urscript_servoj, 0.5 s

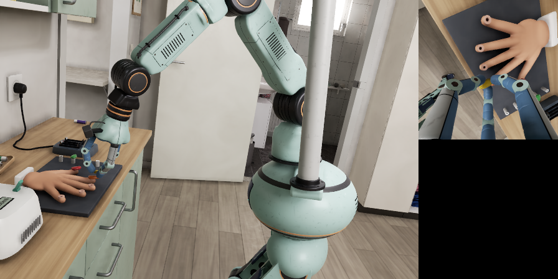R joints -44 32 100 -20 30 95, 417 378 63, 23 10 -97, 79 -60 13, 13, tips 0 -15 146, 12 7 146, -13 7 146. Torso joints 288. Camera -67 1116 431, 26 -92 -28, -94 -30 14
servoj([-0.7596, 0.5616, 1.7466, -0.3436, 0.5264, 1.6649])
rq_move(232)
set_thumb([0.000, -0.015, 0.146])
set_index([0.012, 0.007, 0.146])
set_middle([-0.013, 0.007, 0.146])
set_torso([0.288])

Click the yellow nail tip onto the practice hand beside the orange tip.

servoj([-0.7915, 0.5786, 1.7267, -0.4150, 0.5537, 1.9108])
rq_move(255)
set_thumb([0.000, -0.009, 0.144])
set_index([0.005, 0.003, 0.143])
set_middle([-0.006, 0.002, 0.143])
